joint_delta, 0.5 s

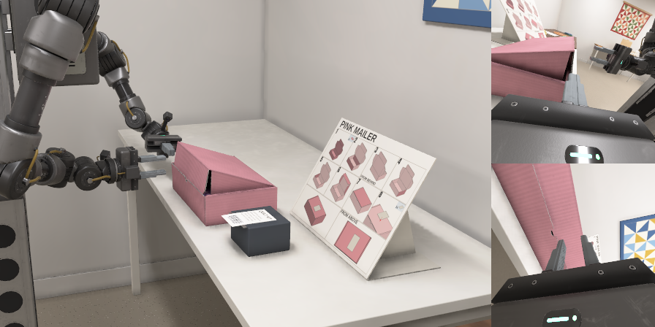R joints -27 4 -57 100 46 19 -98, 301 -18 915, 99 15 -3, 3 1 100, 30. L joints 42 48 -109 81 24 55 -128, 376 186 892, 3 -100 -3, -100 -3 9, 0. Torso joints 870. Base. Camera -32 -1623 1412, 33 90 -29, 94 -34 1

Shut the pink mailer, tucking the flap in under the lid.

R487536517524503498518500 L598547432600425405460500 B500500500
